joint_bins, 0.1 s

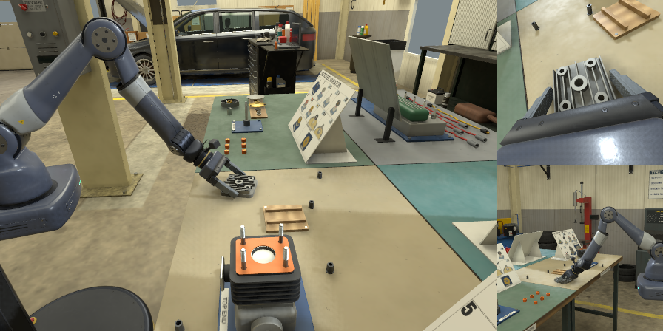R joints -3 59 90 -123 30 -33, 661 -64 17, 70 -38 -61, -48 -88 0, 110. Torso joints 540. Base. Camera 460 -865 505, 25 85 -46, 95 -30 -3

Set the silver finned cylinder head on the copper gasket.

128 128 128 128 128 128 198 128 128 128 128
